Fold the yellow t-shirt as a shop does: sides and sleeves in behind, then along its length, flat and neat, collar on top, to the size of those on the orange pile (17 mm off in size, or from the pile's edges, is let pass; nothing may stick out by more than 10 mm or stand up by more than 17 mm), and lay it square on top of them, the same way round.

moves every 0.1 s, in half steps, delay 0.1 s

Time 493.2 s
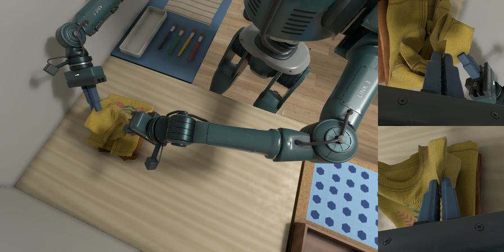C567 R430640319518567428407536511004e456601424 L458633302424560524443420518003e575596281

R493502504497512494500
R494502503497514494500 L499500499500500503500
R496502501497512494500 L499502499
R497502503497510494500 L499502499501500501500
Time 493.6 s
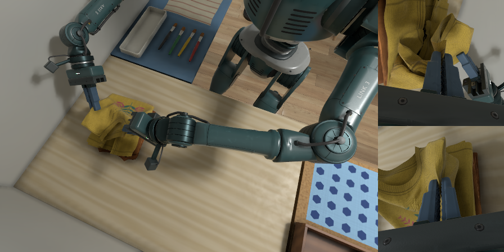C567 R429640320513565425410540519004e457602427 L458633301422558524445419518003e575597281

R496500501499508496500 L499502501501500501500
R496500501
R500500500500502500500
R500500500 L500500500
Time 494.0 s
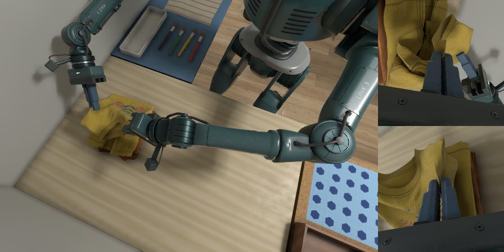C567 R428640320512564424412542522004e457602428 L458633301422558525445418517003e575598281

hold
hold
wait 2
R503496503497500500500
R507492504496500501500 L501498501
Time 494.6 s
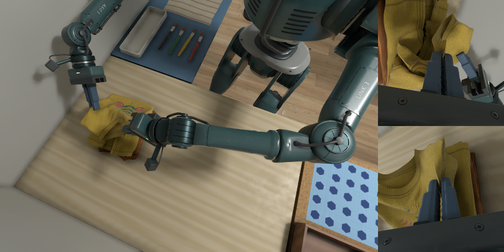C567 R428640320511564424412542523004e457602428 L458633301422558525445418517003e575598281

R510488507492500503500 L503496500
R511486509489500503500 L504494499
R511488509489500503500 L506496500
R513490504490498504500 L504498501501500501500
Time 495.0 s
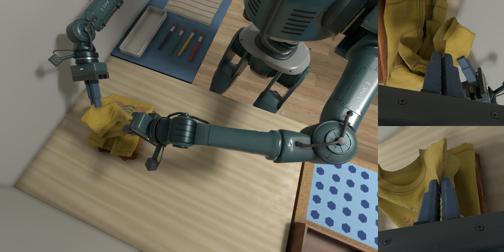C567 R431638321510559420411542520004e457602433 L458633302422558525445418517003e576597281

R513494501492494503500 L506500500
R511496500493490501500 L506500500
R511498500497488500500 L507500499
R516498499497488500500 L506500497
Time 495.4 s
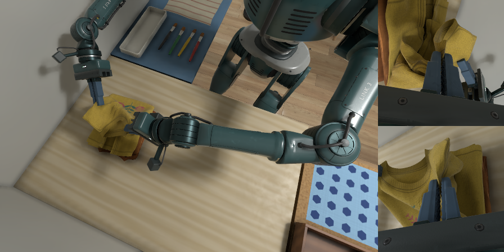C567 R433637322513555418410541513004e458603435 L459632302422557525445418517003e577597280

R514498497497488500500 L506502497
R511500497499490501500
R506500497500492500500 L503502500
R504500499
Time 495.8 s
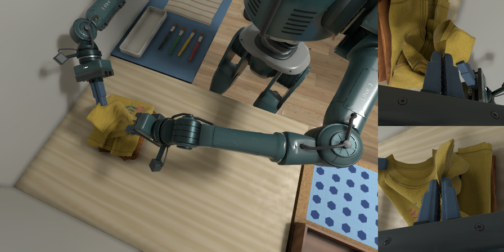C567 R436636321519554418409541505004e458604434 L460633301422557525445418517003e578597280

R501500499500498500500
L501500499
R500500500
hold
hold
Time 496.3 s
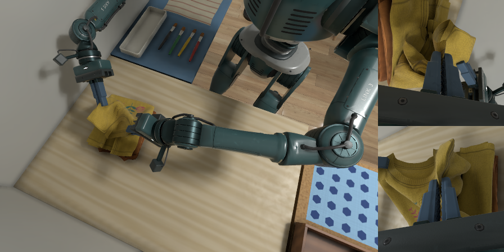C567 R436636321521554418409541504004e458604433 L461633301422557525445418517003e578597279

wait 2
R497504497 L499504499
R494506494504502499500 L497508494499500501500
R493510493507504499500 L494514491
R489512491507506499500 L494516489
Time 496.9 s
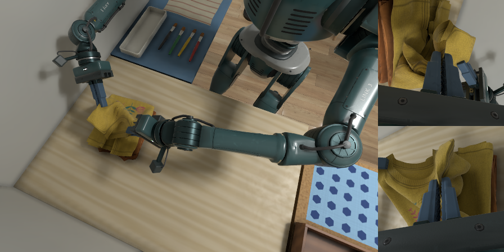C567 R435637321520555419409541506004e458604433 L460634300422557525446418517003e578598280

R489516491508506497500 L493518487501500501500
R487516493510504499500 L493518487
R489516491510504499500 L493520487500500503500
R489516491508506497500 L493518487
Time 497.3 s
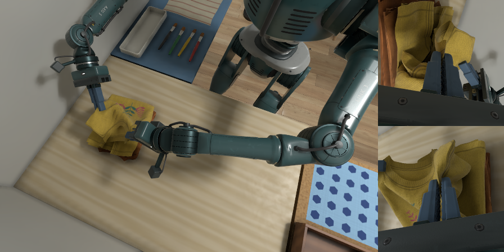C567 R433640319518560422410542511004e458604429 L459638298421556525446417517003e577601281

R489516491508504497500 L493520490
R487516493508502497500 L493520490500500503500
R489516494508504497500 L494520491
R489516494508504497500 L494520491500500503500
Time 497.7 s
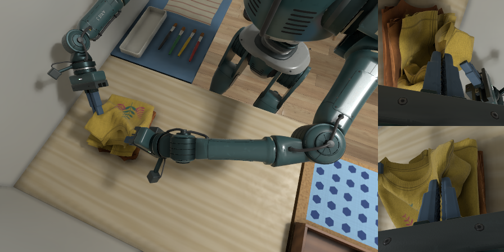C567 R430644317517565426411543517004e457604424 L457642295420555525448416517003e576604283

R489516494510502499500 L493520490
R489518494511502497500 L492520491503500503500
R492520494510502496500 L493520493501500504500
R492518494508502497500 L496522493
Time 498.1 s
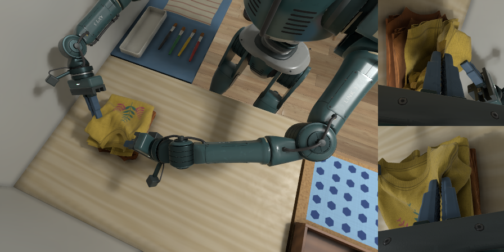C567 R428648316518570430413544522004e457604419 L456647293419553526449415516003e575608286

R492518494508502497500 L496520493501500504500
R493518496507502496500 L494520494501502504500
R493518496507502496500 L494520494501502504500
R494516497506502497500 L497518494
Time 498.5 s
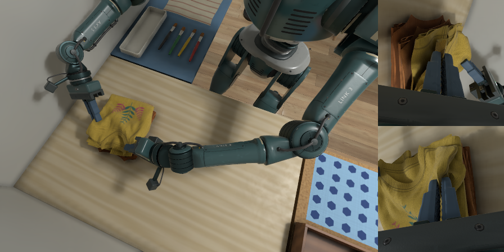C567 R427651315519573434414545525004e458604414 L455650292418551526452414516003e573612289

R496510499504500499500 L500512497
R497506500504500499500 L499508499501502501500
R499502499
hold
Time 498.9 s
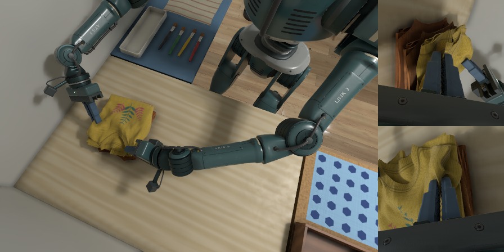C567 R426654314520575437415545527004e458604411 L454653291418550528453413516003e572614291

hold
R500502497
R499504493
R499504493
R499502493499500499507
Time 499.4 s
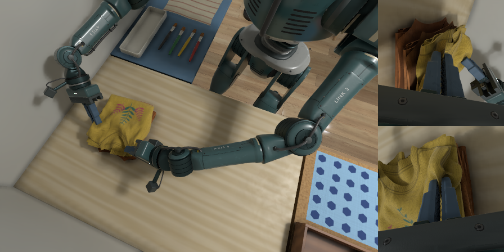C567 R426654313520575437415545527004e458604409 L454653291418550528453413516003e572614291

hold
hold
hold
R500500500500500500508
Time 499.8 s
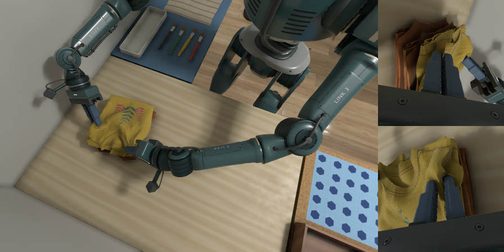C567 R426654313520574436415546527011e458604408 L454653291418550528453413516003e572614291

hold
R500498500500500500508
R499492501
R497488503501500501508
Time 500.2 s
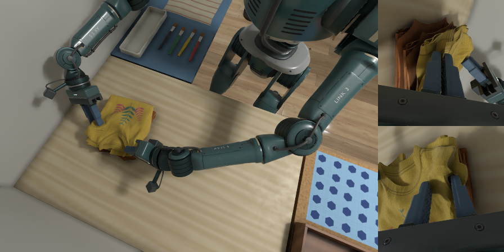C567 R426654313520574436415546527027e458604408 L454653291418550528453413516003e572614291

R497482503503502503500
R497478500504502507508
R493476493508502509500
R490480484510502507506
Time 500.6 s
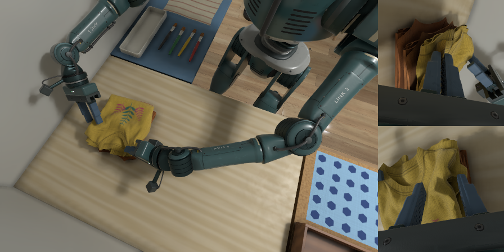C567 R425650313517577438414542529043e458602409 L454653291418550528453413516003e572614291

R490486473510502507500
R490492470508502506500
R492496475507502504500
R493502482507504504500
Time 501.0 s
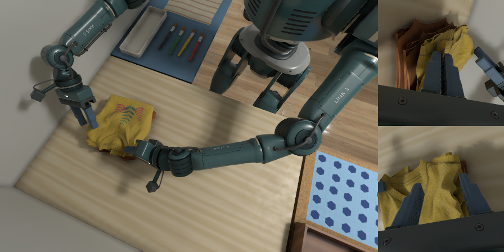C567 R423647308513581443413536533050e458598402 L454653291418550528453413516003e572614291

R497504489
R497502492501500501503
hold
hold
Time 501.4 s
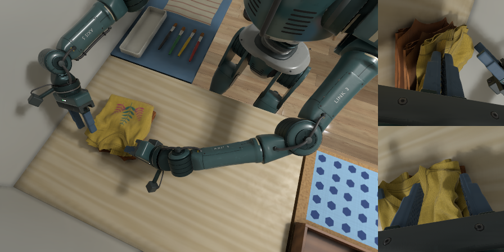C567 R422648305511583445413534534053e459597397 L454653291418550528453413516003e572614291

hold
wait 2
R500504500499502501500
R499506496497502506500
R499508493499502510500
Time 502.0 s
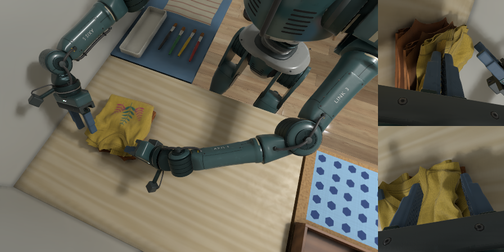C567 R422649305510583445413534535053e459597397 L454653291418550528453413516003e572614291

R499508490497502511500
R499510493497502511500
R499510496499500510500
R499510496499500510500
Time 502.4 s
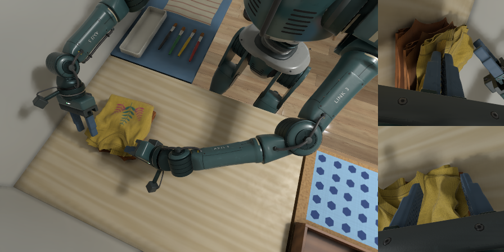C567 R422650304503582443411528536053e459598399 L454653291418550528453413516003e572614291

R499510493499502510500
R500512494499502510500
R499510496499502510500
R499510496497500508500
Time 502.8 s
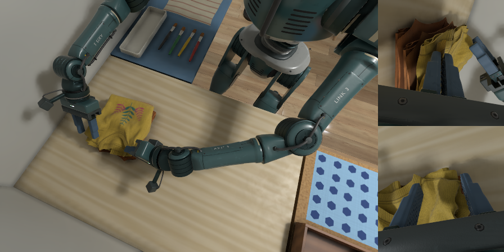C567 R421653302496582442409521536053e459599400 L454653291418550528453413516003e572614291

R500510497499500507500
R500512497499500507500
R500510497500500506500
R501512499501500504500
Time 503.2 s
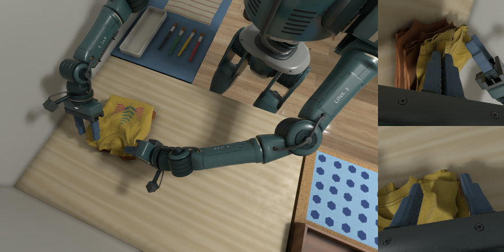C567 R421655302491581441408516536053e459600401 L454653291418550528453413516003e572614291

R500510500
R500510500
R500508500
hold
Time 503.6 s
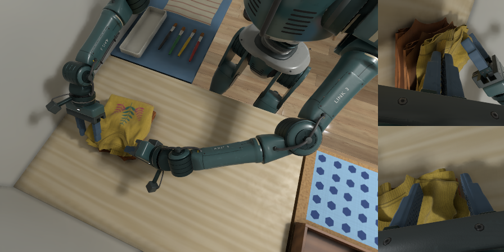C567 R421657302490581442408514536053e459601400 L454653291418550528453413516003e572614291

R500502500
hold
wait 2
R503498497500500500495
R504498496501500501489
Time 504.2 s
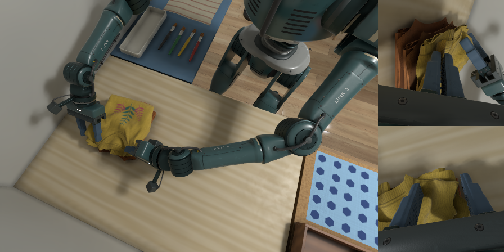C567 R421658302490581442408515536052e459601400 L454653291418550528453413516003e572614291

R506498497
R506500497500500500494
R504500499
R504500499500500500494
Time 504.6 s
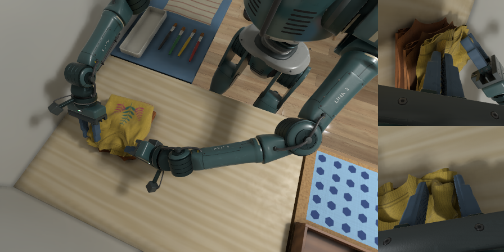C567 R422657301489581442408514536035e459601400 L454653291418550528453413516003e572614291

R504500499e497490500
R506500497500500500494e499492501
R507498499
hold
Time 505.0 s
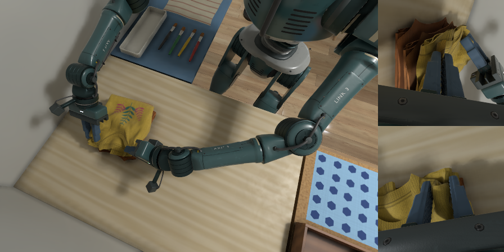C567 R423657300489581442408514536023e459600400 L454653291418550528453413516003e572614291

hold
R501500499
hold
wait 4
R499498501500500500496
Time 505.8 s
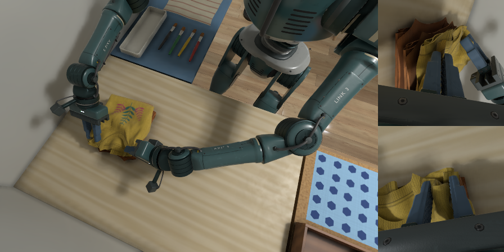C567 R424657300489581442408514536024e459600400 L454653291418550528453413516003e572614291

R496494501500500500490
R496494501
R497496500500500500497
R499500501
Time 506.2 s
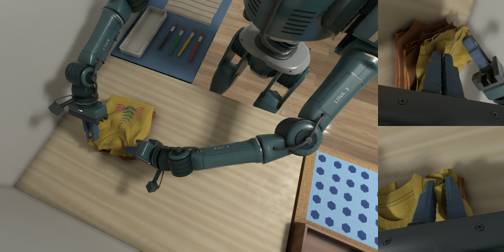C567 R424656300489581442408514536011e459600400 L454653291418550528453413516003e572614291

R500500500500500500497
R500500500
hold
hold
R500500500500500500495
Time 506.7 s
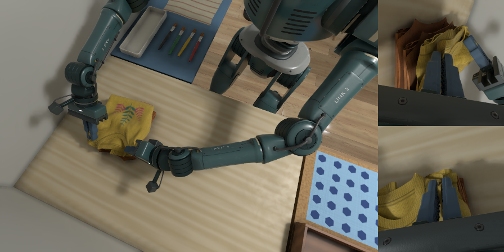C567 R423656300489581442408514536006e459600400 L454653291418550528453413516003e572614291

hold
hold
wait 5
R500498500500500497500
R501494501499500496500
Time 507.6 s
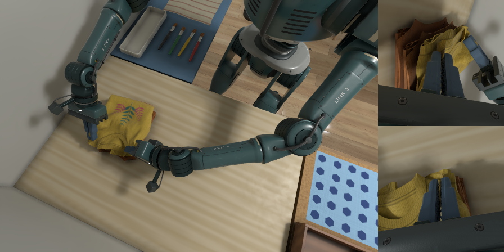C567 R423656301490581442408514536004e459600400 L454653291418550528453413516003e572614291

R501488501494500491500
R500484503492502486500
R500482503489502483500
R501480504486502483500
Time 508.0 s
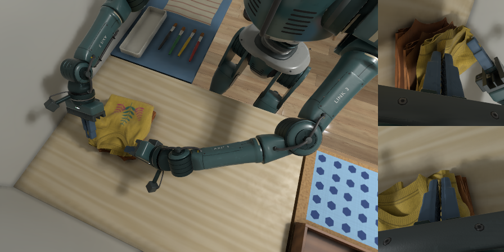C567 R423653301496579439410523536004e459600401 L454653291418550528453413516003e572614291

R501482504485502484500
R501486504486502486500
R501492501492502489500
hold
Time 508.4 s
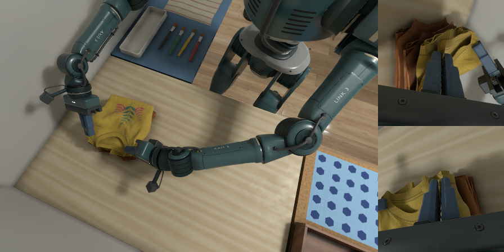C567 R424650302503573431413536534004e458602405 L454653291418550528453413516003e572614291

hold
hold
hold
R499504499503498506500
R497510500507498510500
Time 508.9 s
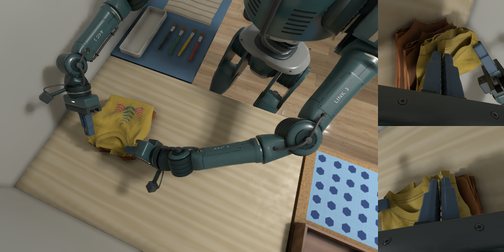C567 R424650302504572431414537534004e458602405 L454653291418550528453413516003e572614291

R496514499511498514500
R494518497515498516500
R494520497514498517500
R494520497513498516500
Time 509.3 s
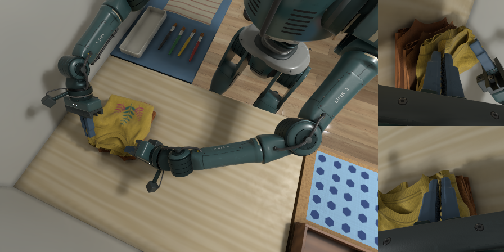C567 R423653301498577437410526535004e459601403 L454653291418550528453413516003e572614291

R497518500508500514500
R499510499504500510510
R500506500503500506506
R500502500501500501507
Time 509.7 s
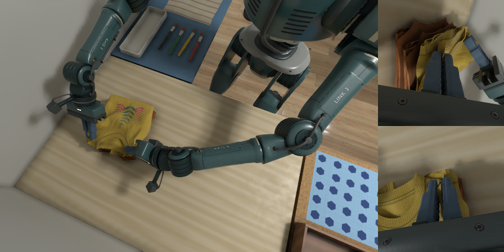C567 R422656301490581442408515536011e459600401 L454653291418550528453413516003e572614291

R500502500
R499502501500500500511
hold
R499502501500500500503
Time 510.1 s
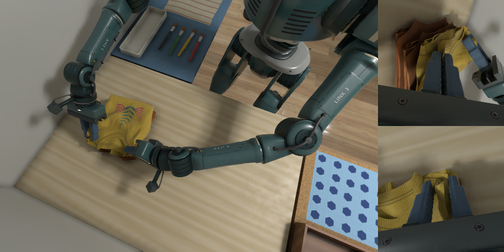C567 R422657301490581442408514536026e459600400 L454653291418550528453413516003e572614291

hold
R500498500
R500494500
R500490500
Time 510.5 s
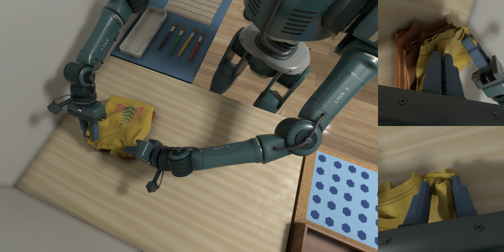C567 R422657301490581442408514536029e459600400 L454653291418550528453413516003e572614291

R500490500
R500492500
R500496500
hold
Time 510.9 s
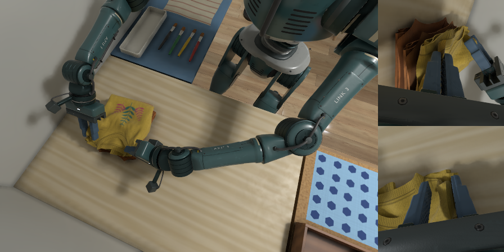C567 R422655301490581442408514536029e459599401 L454653291418550528453413516003e572614291

hold
R500500500501500504494
R499500499504500507487
R499500499503500508500
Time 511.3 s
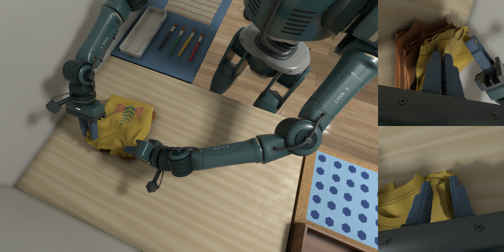C567 R422655301488581443408512536020e459599401 L454653291418550528453413516003e572614291

R500500500503500508500
hold
hold
hold
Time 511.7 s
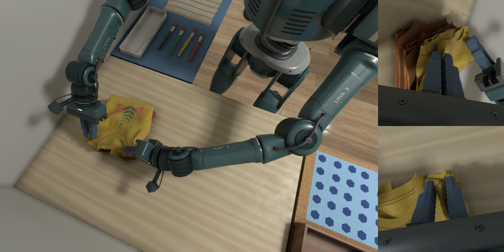C567 R422655301484582444407507536016e458598401 L454653291418550528453413516003e572614291

R500500500500500500493
hold
hold
hold
R500500500500500500497
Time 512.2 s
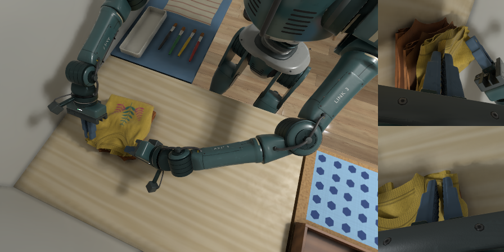C567 R422655301484582444407507536008e458598401 L454653291418550528453413516003e572614291

hold
hold
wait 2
R500500500500500500490
hold
